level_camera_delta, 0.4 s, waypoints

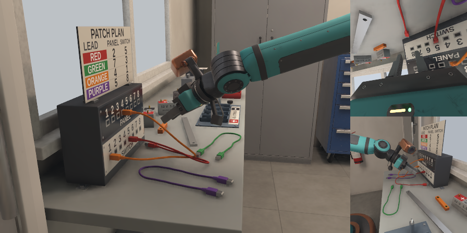R -20 243 852, -67 61 42, -53 0 -85, 33. Camera 349, -1 27 96, 100 2 0

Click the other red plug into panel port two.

R476533512500500500500
